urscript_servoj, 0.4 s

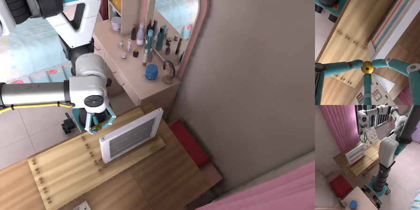R joints 99 43 -98 112 -87 87 -113, 434 -110 360, 4 -2 -100, 100 4 4, 20, tips 0 -16 200, 14 8 199, -14 9 199. Torso joints 482. Base. Camera 804 -234 1109, -38 41 -83, 56 82 15
servoj([1.7348, 0.7509, -1.7056, 1.9623, -1.5250, 1.5126, -1.9778])
rq_move(226)
set_thumb([0.000, -0.016, 0.200])
set_index([0.014, 0.008, 0.199])
set_middle([-0.014, 0.009, 0.199])
set_torso([0.482])
set_base([0.000, 0.000, 0.0000])

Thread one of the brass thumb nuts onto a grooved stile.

servoj([1.7280, 0.7089, -1.7001, 1.9034, -1.5520, 1.5472, -2.6520])
rq_move(248)
set_thumb([0.000, -0.009, 0.198])
set_index([0.007, 0.003, 0.197])
set_middle([-0.006, 0.003, 0.196])
